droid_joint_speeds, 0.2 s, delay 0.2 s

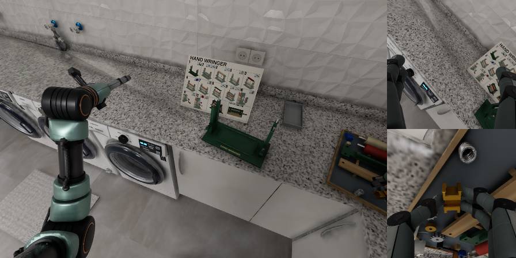R joints 16 53 48 39 -71 -32, 401 -738 63, 1 -24 -97, 100 3 0, 20, tips 0 -18 144, 12 19 146, -12 19 146. L joints 22 11 122 4 -83 126, 633 285 386, 87 7 -49, 29 -87 40, 126, tips 0 75 145, 12 -74 147, -12 -74 147. Torso joints 898. Base. Head 0 49. Camera 132 -3 757, 66 0 -75, 0 -100 0

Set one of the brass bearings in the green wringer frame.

[0.26, -0.28, 0.36, -0.24, -0.30, -0.21, 0.96, 0.000, 0.007, -0.005, 0.000, -0.005, -0.002, 0.000, -0.008, -0.002, 0.00, -0.01, 0.01, -0.01, -0.01, -0.01, 0.00, 0.000, 0.000, 0.000, 0.000, 0.000, 0.000, 0.000, 0.000, 0.000, 0.000, 0.000, 0.000, 0.00, 0.00, 0.00]
